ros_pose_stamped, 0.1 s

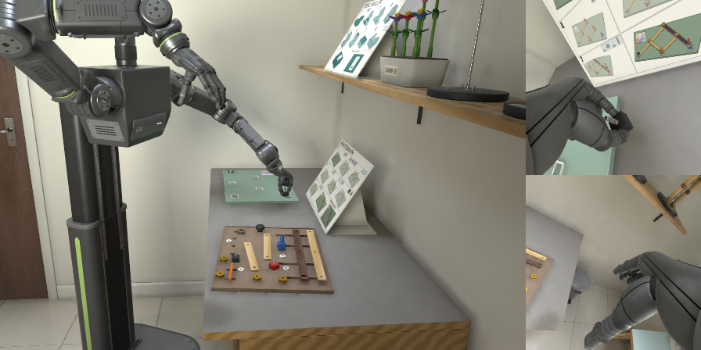R 453 -306 530, 0 0 -100, 100 0 0, 81, tips 13 -10 103, 18 89 104, 3 90 105, -11 90 102, -24 88 86. L 472 437 72, 0 0 -100, -53 -85 0, 10, tips 13 -24 104, 13 -56 105, 6 -38 53, -8 -36 47, -18 -35 43. Base. Camera 856 -1144 657, -28 91 -30, 95 30 3
right_pose: {position: {x: 0.4534, y: -0.3058, z: 0.5295}, orientation: {x: -0.707, y: -0.707, z: 0.000, w: 0.001}}
right_gripper: {position: 0.0806}
right_thumb: {thumb_x: 0.0125, thumb_y: -0.0104, thumb_z: 0.1033}
right_index: {index_x: 0.0178, index_y: 0.0890, index_z: 0.1043}
right_middle: {middle_x: 0.0033, middle_y: 0.0896, middle_z: 0.1053}
right_ring: {ring_x: -0.0105, ring_y: 0.0899, ring_z: 0.1022}
right_little: {little_x: -0.0237, little_y: 0.0878, little_z: 0.0858}
left_pose: {position: {x: 0.4720, y: 0.4372, z: 0.0718}, orientation: {x: 0.961, y: -0.276, z: 0.000, w: 0.002}}
left_gripper: {position: 0.0104}
left_thumb: {thumb_x: 0.0128, thumb_y: -0.0239, thumb_z: 0.1042}
left_index: {index_x: 0.0127, index_y: -0.0556, index_z: 0.1049}
left_middle: {middle_x: 0.0057, middle_y: -0.0381, middle_z: 0.0529}
left_ring: {ring_x: -0.0083, ring_y: -0.0356, ring_z: 0.0470}
left_little: {little_x: -0.0184, little_y: -0.0349, little_z: 0.0428}
base: {forward: 0.0000, left: 0.0000, turn_left: 0.000}

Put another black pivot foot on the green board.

right_pose: {position: {x: 0.4533, y: -0.3055, z: 0.5296}, orientation: {x: -0.707, y: -0.707, z: 0.001, w: 0.000}}
left_pose: {position: {x: 0.4343, y: 0.5085, z: 0.0711}, orientation: {x: 0.986, y: -0.165, z: -0.002, w: -0.004}}
left_gripper: {position: 0.0000}
left_thumb: {thumb_x: 0.0139, thumb_y: -0.0354, thumb_z: 0.1009}
left_index: {index_x: 0.0145, index_y: -0.0450, index_z: 0.1020}
left_middle: {middle_x: 0.0057, middle_y: -0.0382, middle_z: 0.0529}
left_ring: {ring_x: -0.0084, ring_y: -0.0357, ring_z: 0.0467}
left_little: {little_x: -0.0181, little_y: -0.0349, little_z: 0.0428}
base: {forward: -0.0001, left: 0.0001, turn_left: 0.000}
